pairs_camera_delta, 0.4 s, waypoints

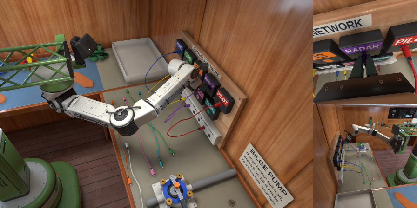R 242 -85 1114, 65 32 69, 35 68 -65, 14. Base. Camera 1865, 5 -70 -71

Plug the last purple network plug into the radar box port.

position x=+1 y=-1 z=+0 rotation rx=+0.4 ry=+0.4 rz=-0.4 grip=+11 | base forward=+0 left=+0 turn_left=+0.0
